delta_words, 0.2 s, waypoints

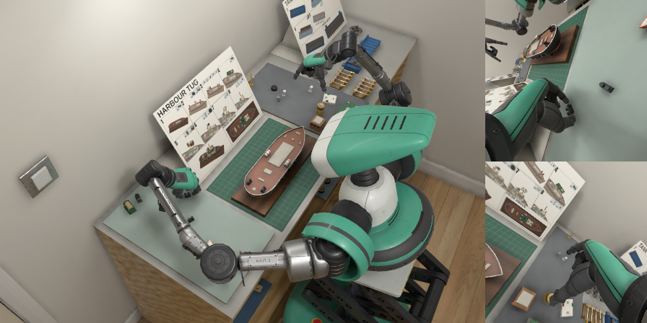R 242 979 1176, -1 100 0, -83 -1 55, 72, tips 15 -12 123, 15 105 124, 6 44 74, -9 40 66, -21 39 60. L -182 1131 790, -10 97 23, -95 -2 -31, 16, tips 15 -25 124, 15 -69 125, 6 -44 75, -10 -40 66, -22 -39 59. Base. Camera 1155, 0 77 64, 100 0 0

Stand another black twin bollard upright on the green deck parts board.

R right 0 close 1t500500500i500500501m500500501r500500500l500500500 L left 1 down 2 tipaway 0 close 3t500497500i500504500m500500500r500500500l500500500 B500500500
